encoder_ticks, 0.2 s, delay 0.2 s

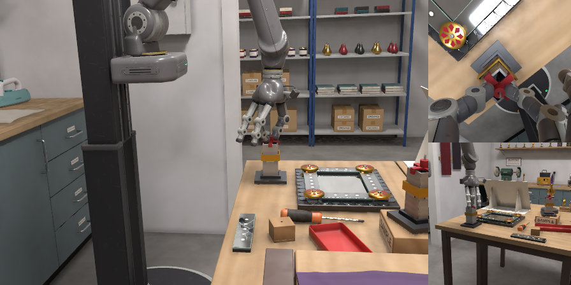R joints 13 37 0 125 -14 23 126, 459 -104 149, -4 -4 -100, -72 -69 6, 13, tips 0 -20 175, 30 94 176, 0 17 178, -30 99 175. Torso joints 918. Camera 454 -1508 485, -12 96 -25, 99 11 -4
2196,2472,2050,3473,1889,2305,3479,13,0,-20,175,30,94,176,0,17,178,-30,99,175,918

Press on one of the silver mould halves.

2194,2473,2049,3473,1889,2307,3480,23,0,-24,175,30,94,176,0,21,178,-30,99,175,918
